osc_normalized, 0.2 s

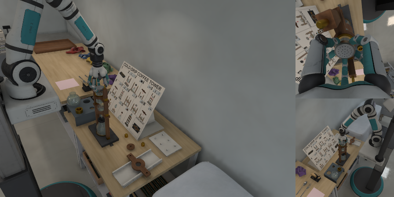R 442 98 387, 0 0 -100, -31 95 0, 52, tips 0 -33 146, 32 -11 146, 20 28 146, -20 28 147, -32 -11 146. Base. Camera 20 -925 1012, 52 66 -54, 81 -59 6

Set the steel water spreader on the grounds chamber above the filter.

[-0.001, -0.005, -0.045, 0.000, 0.000, 0.000, 0.53, 0.000, 0.000, 0.000, 0.000, 0.000, 0.000, 0.000, 0.000, 0.000, 0.000, 0.000, 0.000, 0.000, 0.000, 0.000, 0.000, 0.000, 0.000]
